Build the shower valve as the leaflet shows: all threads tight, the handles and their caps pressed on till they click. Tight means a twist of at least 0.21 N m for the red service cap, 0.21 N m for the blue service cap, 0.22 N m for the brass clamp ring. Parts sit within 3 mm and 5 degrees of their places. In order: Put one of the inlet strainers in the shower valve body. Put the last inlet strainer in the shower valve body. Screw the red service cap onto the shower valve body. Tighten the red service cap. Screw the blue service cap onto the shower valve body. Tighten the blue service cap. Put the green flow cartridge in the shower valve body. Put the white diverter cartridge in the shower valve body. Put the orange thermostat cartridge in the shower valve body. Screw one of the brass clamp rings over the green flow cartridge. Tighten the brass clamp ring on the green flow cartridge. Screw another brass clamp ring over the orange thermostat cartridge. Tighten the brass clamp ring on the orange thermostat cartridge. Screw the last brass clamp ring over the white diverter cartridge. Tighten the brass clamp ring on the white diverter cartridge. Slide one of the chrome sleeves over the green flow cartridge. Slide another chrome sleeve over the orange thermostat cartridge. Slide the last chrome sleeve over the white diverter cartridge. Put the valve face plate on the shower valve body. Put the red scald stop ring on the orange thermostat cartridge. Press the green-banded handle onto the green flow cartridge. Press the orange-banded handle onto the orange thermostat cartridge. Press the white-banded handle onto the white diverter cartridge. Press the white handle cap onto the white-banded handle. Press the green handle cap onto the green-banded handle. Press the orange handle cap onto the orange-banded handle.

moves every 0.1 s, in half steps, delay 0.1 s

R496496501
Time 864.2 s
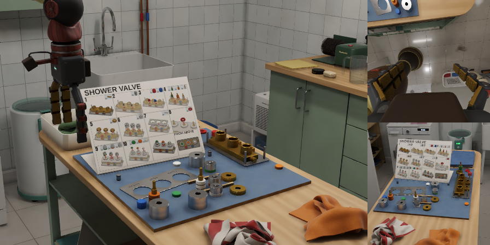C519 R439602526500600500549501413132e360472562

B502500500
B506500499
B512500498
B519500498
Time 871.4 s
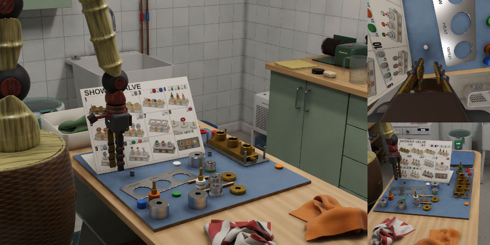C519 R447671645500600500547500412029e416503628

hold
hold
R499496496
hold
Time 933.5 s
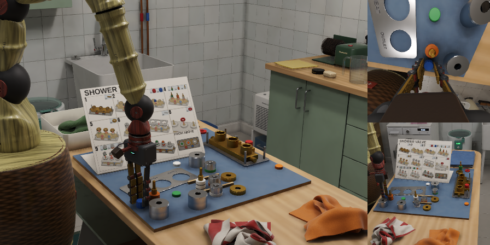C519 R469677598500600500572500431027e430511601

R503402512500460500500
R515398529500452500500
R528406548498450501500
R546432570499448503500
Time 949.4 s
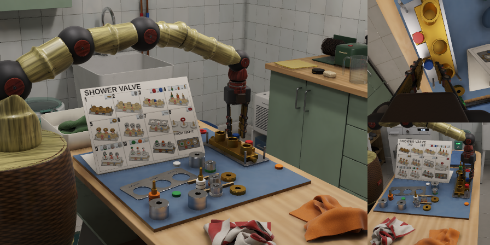C519 R550671720500600500407500463035e466567665

R497494495500384500500
R497496495500384500500
R498498497500386500500
R498498497500386500500
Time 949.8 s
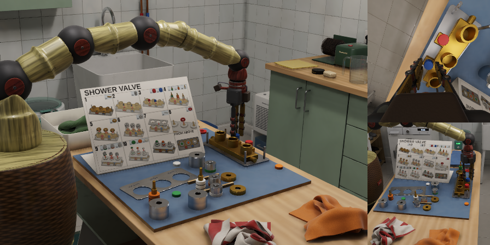C519 R550671720500600500466500406035e465566665

R498496497500384500500
R498496497500384500500
R498496497500386500500
R497496495500386500500
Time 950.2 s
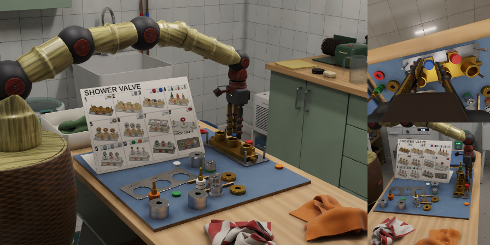C519 R550671720500600500547500412035e465566665

R498494497500386500500
R498496497499384498500
R498496497499384498500
R498496497500386500500
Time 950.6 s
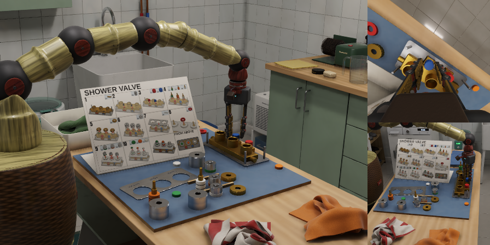C519 R550671720500600500597500475035e466567665

R498496497500386500500
R497496495500392500482
R497494495500428500500
R498494497500468500500
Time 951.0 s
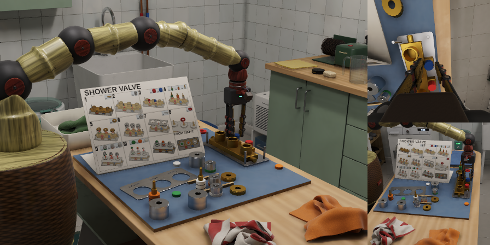C519 R550671720500600500584500554035e466567665

R498496497500490500500
R498496497500502500500
R497496495500542500500
R497496495500586500500
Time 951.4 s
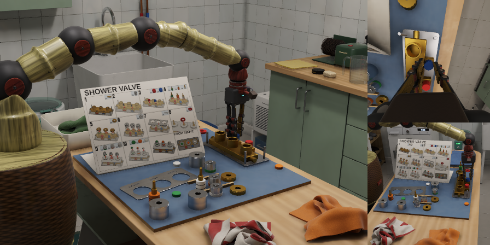C519 R550671720500600500576500565028e466567665

R497496495500610500500
R497496495502616499500
R497496495502616499500
R495496496500616500500
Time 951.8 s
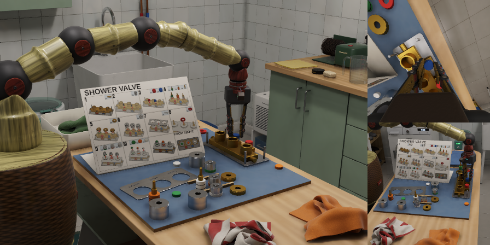C519 R550671720500600500600500500027e466567665

R495496496500616500500
R495496496500614500500
R495496496502614499500
R495496496502616499500
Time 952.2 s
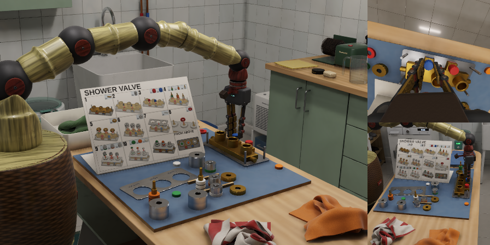C519 R550671720500600500567500426027e466567665

R495496496500616500500
R495496496501614502500
R495496496501614502500
R496496498502616499500
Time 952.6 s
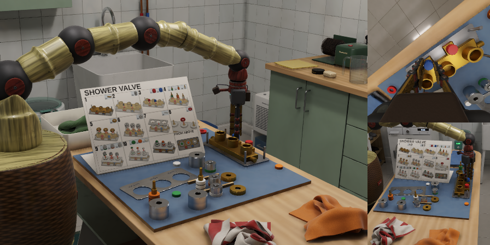C519 R550671720500600500489500401027e465566665

R496496498502616499500
R496496498502614499500
R496496498503614501500
R496496498502616499500
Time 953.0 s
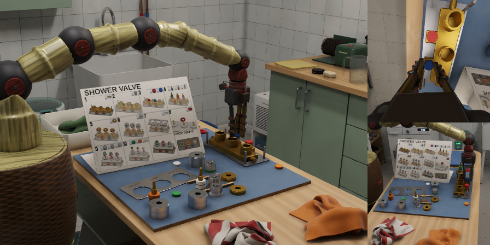C519 R550671720500600499419499441027e466567665

R496496498502616499500
R496496498502614499500
R496496498502614499500
R498496497502608499500
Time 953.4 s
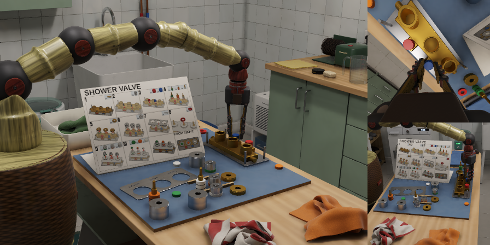C519 R550671720499600500402500521027e466567665

R498496497502570499500
hold
R498496497500504500500
hold
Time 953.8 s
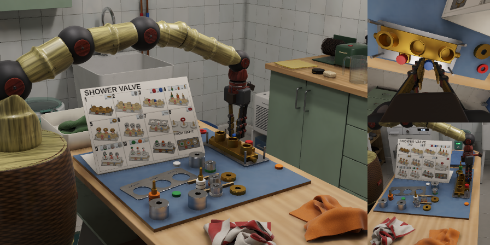C519 R550671720500600500425500566027e466567665

hold
R498496497500502500510
R498496497500506500508
R498496497500508500500
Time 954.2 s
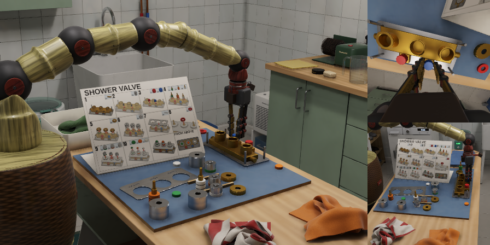C519 R550671720500600500426500567027e466567665

R498496497500500500500
R498496497500460500500
R498496497500418500500
R497496495500398500500
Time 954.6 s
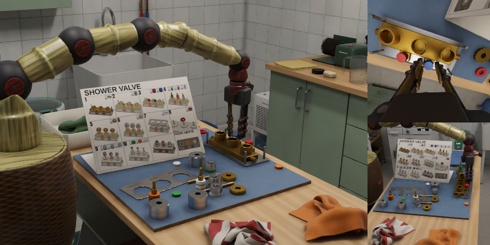C519 R550672720499600500416500554035e466567665

R495496496500394500500
R495496496500394500500
R498496497500394500500
R498496497500392500500
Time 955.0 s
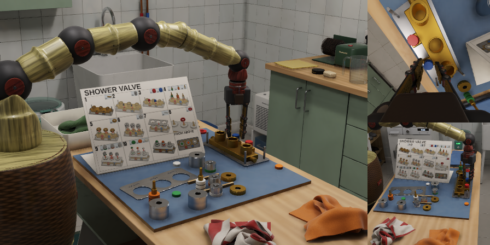C519 R550672720500600500402500480035e466567665

R498496497500392500500
R497496495500394500500
R497496495500394500500
R498496497500392500500
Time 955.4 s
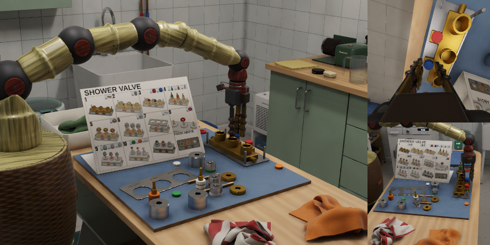C519 R550672720500600500444500417035e466567665

R498496497500392500500
R498496497500394500500
R498496497500394500500
R498496497500394500500
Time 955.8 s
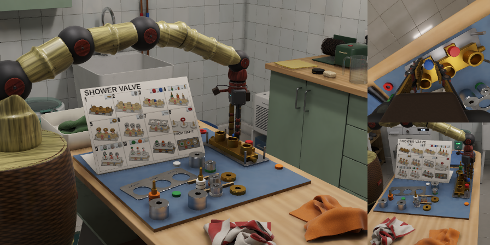C519 R550672720500600500519500402035e465567665

R497496495500394500500
R497496495500392500500
R498494497500392500500
R498496497500394500500
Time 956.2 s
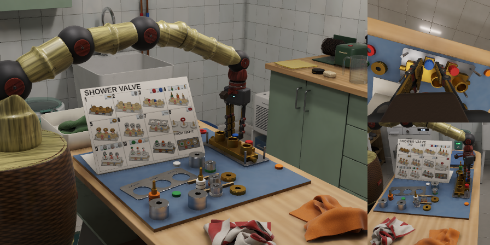C519 R550672720500600500583500444035e466567665

R498496497500394500500
R498496497500392500500
R498496497500392500500
R497496495500394500500
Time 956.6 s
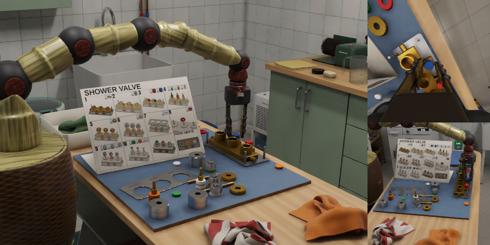C519 R550672720499600500598501518035e466567665

R497496495500400500482
R498494497500434500500
R498496497502470499500
R498496497502490499500
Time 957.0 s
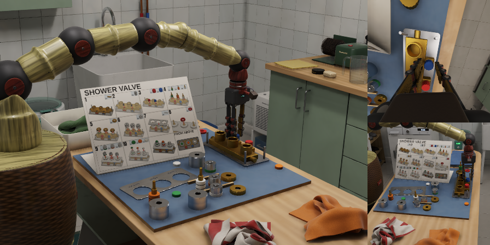C519 R550671720499600500572501569035e466567665

R497496495500500500500
R498494497500538500500
R497496495500580500500
R497496495500602500500
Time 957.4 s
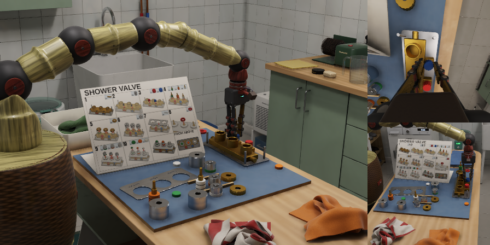C519 R550672720500600500582500557028e466567665

R497496495500606500500
R497496495500606500500
R497496495500606500500
R495496496500606500500
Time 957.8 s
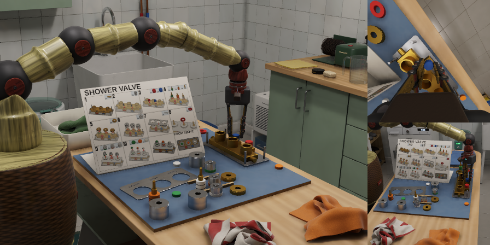C519 R550672720500600500599500484027e466567665

R495496496500606500500
R495496496500604500500
R495496496502604499500
R495496496502606499500
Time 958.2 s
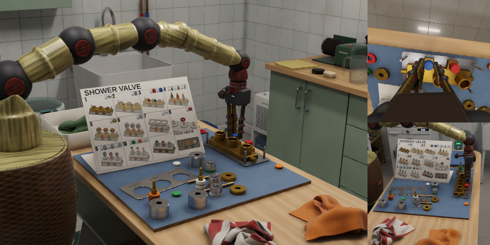C519 R550672720500600500560500420027e466567665

R495496496500606500500
R495496496501606502500
R495496496500606500500
R496496498500606500500
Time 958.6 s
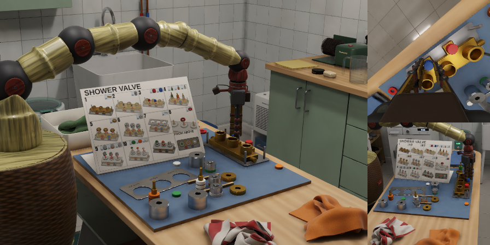C519 R550672720500600500487500401027e466567665

R496496498502604499500
R496496498502604499500
R496496498503606501500
R496496498503606501500
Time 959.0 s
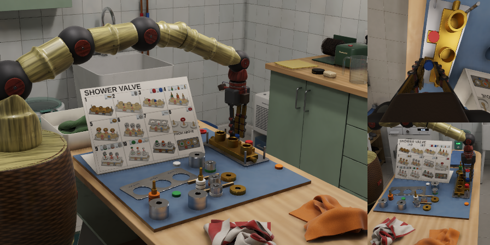C519 R550672720500600499422500437027e466567665

R496496498502604499500
R496496498502592499500
R496496498502576499500
R496496498500552500500
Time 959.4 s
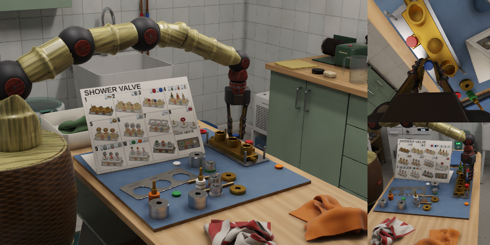C519 R550672720500600500400500502027e466567665

R496496498500534500500
R498496497500524500500
R498496497502522499500
R498496497502514499500
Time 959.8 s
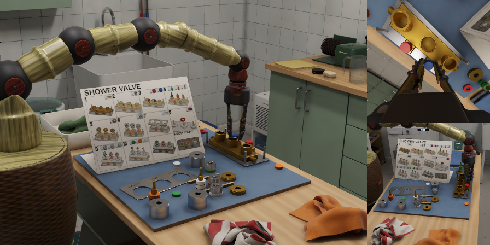C519 R550672720500600500403500526027e466567665

hold
hold
R498496497500510500500
R498496497500518500500
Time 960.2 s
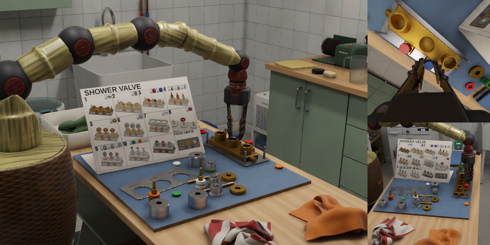C519 R550672720500600500405500530027e466567665

R497496495500522500500
R497496495500520500500
R498496497500514500500
hold
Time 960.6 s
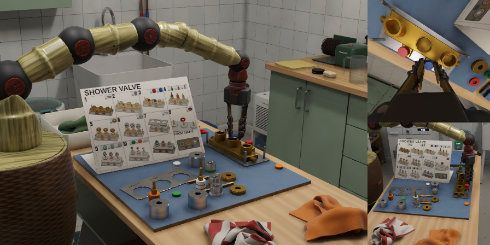C519 R550672720500600500409500543027e466567665

hold
R498496497502514499500
R498496497502524499500
R497496495500520500500
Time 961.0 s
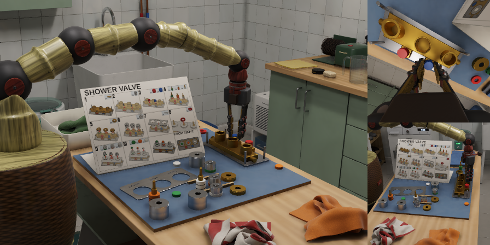C519 R550672720500600500412500548027e466567665

R497496495500510500500
hold
hold
R497496495500514500500
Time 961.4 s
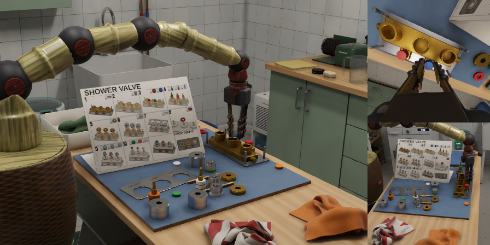C519 R550672720500600500415500553027e466567665

R497496495500524500500
hold
R497496495500508500500
hold
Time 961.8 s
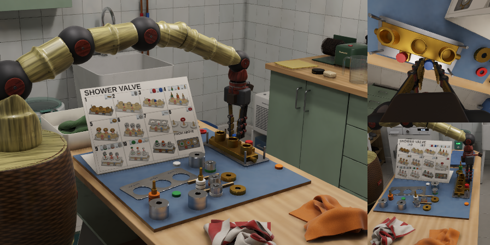C519 R550672720500600500421500561027e466567665

hold
R497496495500504500510
R497496495500508500508
R497496495500508500500
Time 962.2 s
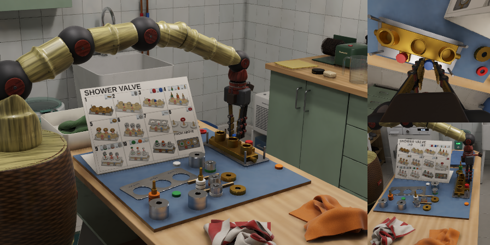C519 R550672720500600500422500563027e466567665

R497496495500500500500
R498496497500462500500
R498494497500422500500
R496496498500400500500
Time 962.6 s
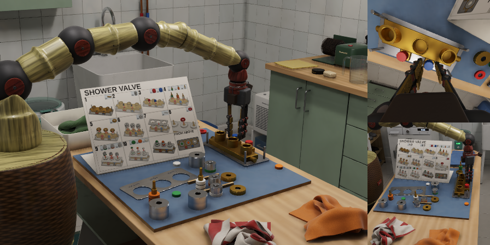C519 R550672720500600500413500550035e466567665

R496496498500394500500
R498496497500392500500
R498494497500394500500
R498496497500394500500
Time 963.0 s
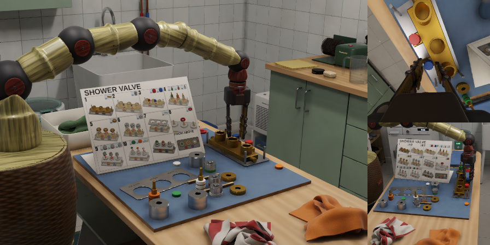C519 R550672720500600500403500475035e466567665

R498496497500394500500
R497496495500394500500
R497494495500394500500
R498496497500394500500
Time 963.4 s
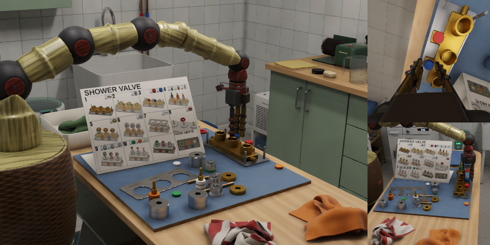C519 R550672720500600500448500415035e466567665

R498496497500394500500
R498496497500394500500
R498496497500394500500
R497496495500394500500
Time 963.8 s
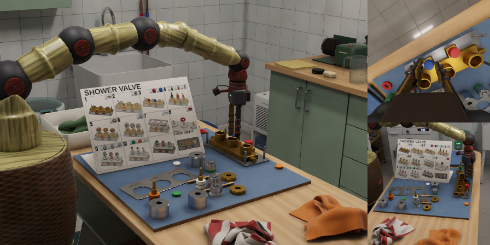C519 R550672720500600500522500403035e466567665

R497496495500392500500
R498494497500392500500
R498496497500400500482
R498496497500434500500
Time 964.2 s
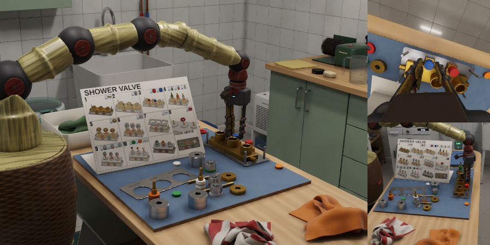C519 R550672720499600500584501446035e466567665

R498496497499470498500
R498496497499490498500
R497496495500496500500
R497496495500508500500
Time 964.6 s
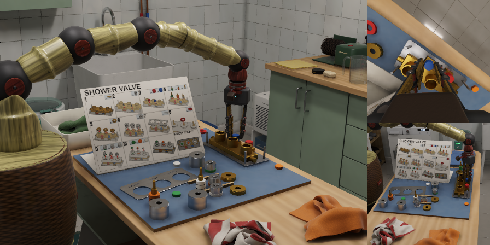C519 R550672720500600499594500467029e466567665

R495496496500520500500
R495496496502526499500
R496496498502524499500
R495496496501516502500
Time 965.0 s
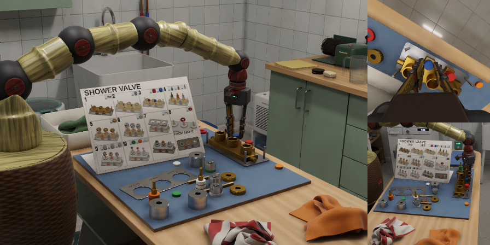C519 R550672720501600500589500455027e465567665

hold
hold
R495496496500516500500
R496496498500528500500
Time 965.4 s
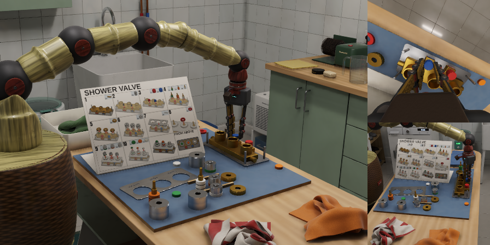C519 R550672720500600500587500451027e466567665

R496496498500522500500
hold
hold
R496496498500516500500
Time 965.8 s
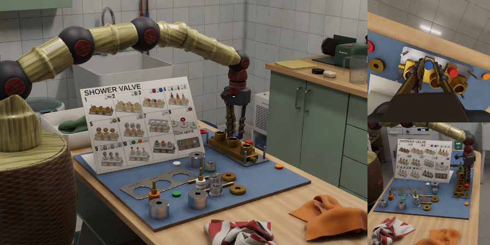C519 R550672720500600499581500441027e466567665

R496496498501528502500
R496496498503522501500
R497496499502510499500
hold
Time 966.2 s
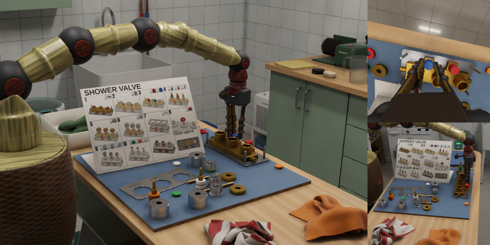C519 R550672720500600500573500432027e466567665

hold
R496496498500512500500
R496496498500524500500
R496496498502530499500
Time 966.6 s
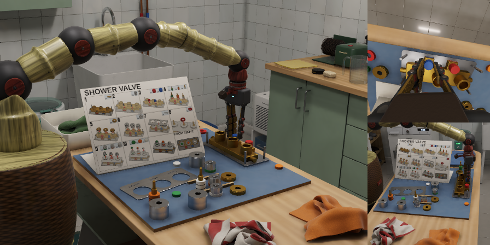C519 R550672720500600500571500429027e466567665

R496496498502528499500
R496496498501518502500
hold
hold
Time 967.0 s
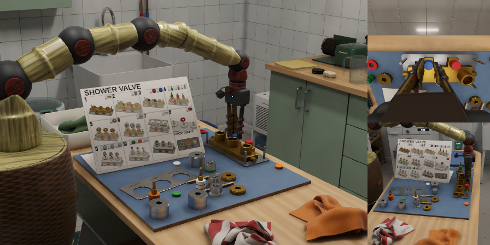C519 R550672720500600499558500418027e466567665

R496496498502512499500
R496496498502520499500
R496496498500524500500
R496496498501524502500
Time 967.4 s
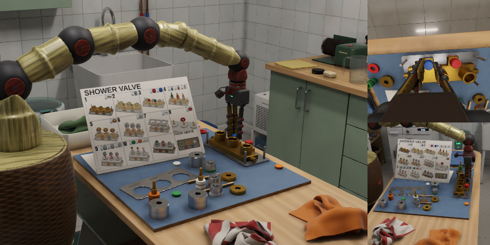C519 R550672720500600500551500414027e465567665

hold
R496496498502508499500
hold
R496496498500502500500
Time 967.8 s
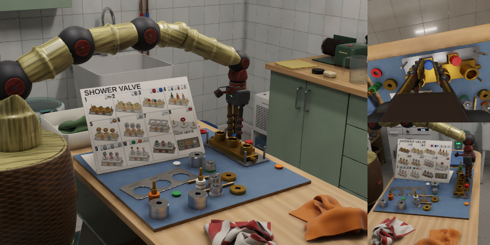C519 R550672720500600500543500410027e466567665

hold
hold
R496496498500512500500
R496496498500524500500
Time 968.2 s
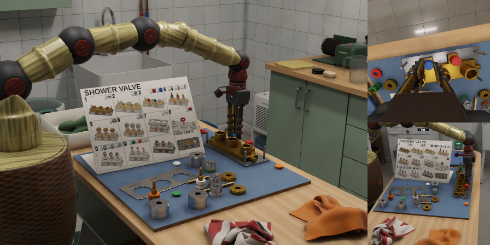C519 R550672720500600500543500409027e466567665

R496496498500530500500
R498496497502528499500
R499496498502518499500
hold
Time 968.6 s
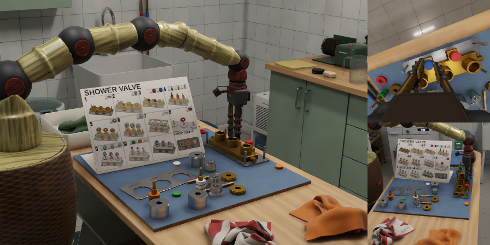C519 R550672720500600500526499403027e465567665

hold
R496496498501512502500
R496496498501520502500
R496496498502524499500
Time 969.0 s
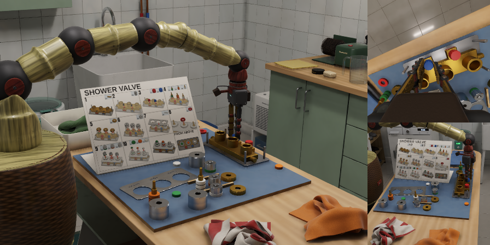C519 R550672720500600500520500402027e466567665

R496496498502524499500
hold
hold
hold
